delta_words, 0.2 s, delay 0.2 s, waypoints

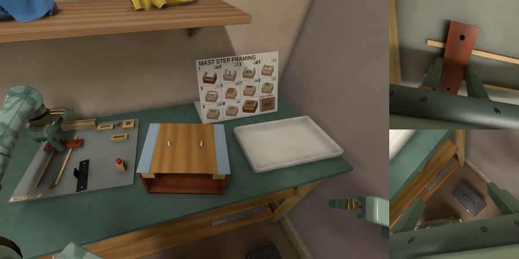R 412 446 145, 14 91 40, 94 1 -34, 110. L -516 516 422, -1 100 0, 15 0 -99, 38. Base. Head 20 46. Camera 549, 0 72 69, 100 0 0

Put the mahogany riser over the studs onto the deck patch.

R right 0 tipaway 0 L right 25 up 29 near 9 cw 15 close 10 B500500500 E498500
